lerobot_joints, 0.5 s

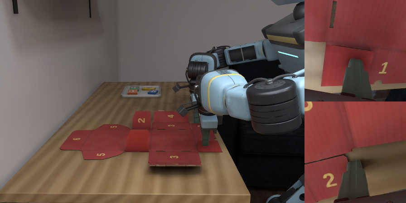R joints 103 44 -85 117 74 -93 72, 441 -195 13, 0 -7 -100, 1 -100 7, 0. L joints 105 36 -89 115 80 -71 78, 437 63 21, 0 -30 -95, 0 -95 30, 0. Torso joints 359. Base. Camera 571 1059 404, 4 -97 -24, -100 -4 -1
{"right_j1.pos": 102.9, "right_j2.pos": 44.3, "right_j3.pos": -85.3, "right_j4.pos": 116.8, "right_j5.pos": 74.4, "right_j6.pos": -92.8, "right_j7.pos": 71.8, "right_grip.pos": 0, "left_j1.pos": 105.4, "left_j2.pos": 35.7, "left_j3.pos": -88.7, "left_j4.pos": 114.6, "left_j5.pos": 79.6, "left_j6.pos": -71.2, "left_j7.pos": 78.3, "left_grip.pos": 0, "t1.pos": 359.0, "forward.pos": 0.0, "left.pos": 0.0, "turn_left.pos": 0.0}

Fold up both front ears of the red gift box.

{"right_j1.pos": 105.6, "right_j2.pos": 42.9, "right_j3.pos": -82.5, "right_j4.pos": 117.7, "right_j5.pos": 78.5, "right_j6.pos": -95.7, "right_j7.pos": 73.3, "right_grip.pos": 0, "left_j1.pos": 105.0, "left_j2.pos": 35.6, "left_j3.pos": -88.9, "left_j4.pos": 114.3, "left_j5.pos": 79.4, "left_j6.pos": -70.6, "left_j7.pos": 78.1, "left_grip.pos": 0, "t1.pos": 358.8, "forward.pos": 0.0, "left.pos": 0.1, "turn_left.pos": 0.0}
